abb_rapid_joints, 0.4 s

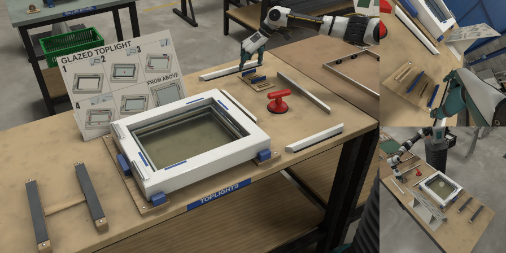R joints 23 67 58 83 -65 -57, 425 -698 939, 7 -18 -98, 94 34 0, 54, tips 15 -1 125, 15 93 126, 6 44 74, -10 40 65, -22 39 59. Torso joints 361. Base. Camera 795 650 1697, -6 -79 -61, -99 12 -6
MoveAbsJ [22.6,67.0,58.1,83.0,-65.0,-57.2], vmax, fine, tool0;
g_MoveTo 54.1;
Set_thumb [15.3,-0.6,125.2];
Set_index [14.9,93.4,126.3];
Set_middle [6.3,43.6,73.8];
Set_ring [-9.8,40.1,65.5];
Set_little [-21.5,39.2,58.8];
Set_torso [361.4];
Set_base [0.0,0.0,0.0];

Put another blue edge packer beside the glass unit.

MoveAbsJ [25.5,63.3,52.9,80.3,-64.6,-61.6], vmax, fine, tool0;
g_MoveTo 47.5;
Set_thumb [14.3,1.5,125.1];
Set_index [14.9,91.6,125.1];
Set_middle [6.3,43.6,74.5];
Set_ring [-9.8,40.6,65.7];
Set_little [-21.5,39.2,60.1];
Set_base [0.1,0.0,0.0];
